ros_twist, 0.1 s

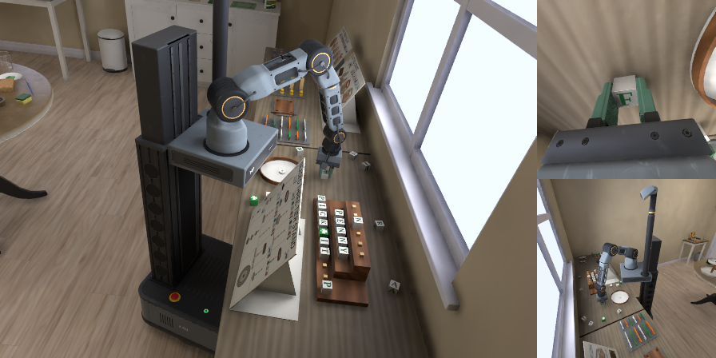R 368 307 24, -1 0 -100, -98 -22 1, 27. Base. Camera 568 -1042 959, -25 76 -60, 92 38 10

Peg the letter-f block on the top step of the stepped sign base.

twist: {linear: {x: 0.032, y: -0.045, z: 0.074}, angular: {x: 0.00, y: 0.00, z: 0.13}}
gripper: {position: 0.019}
cmd_vel: {linear: {x: 0.000, y: 0.000}, angular: {z: 0.00}}
